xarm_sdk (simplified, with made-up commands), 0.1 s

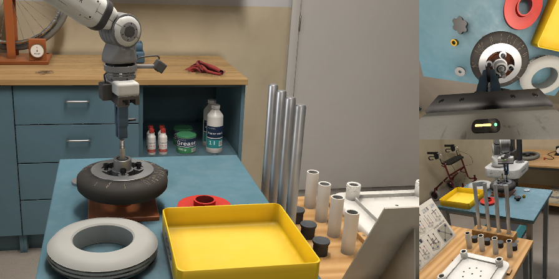R 547 270 167, 0 0 -100, 27 -96 0, 5. Base. Camera 511 -932 534, 18 94 -30, 98 -18 4
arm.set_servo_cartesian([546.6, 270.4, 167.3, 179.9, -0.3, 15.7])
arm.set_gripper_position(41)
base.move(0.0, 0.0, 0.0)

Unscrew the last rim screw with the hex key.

arm.set_servo_cartesian([546.8, 270.4, 172.9, 180.1, 0.2, -2.2])
arm.set_gripper_position(2)
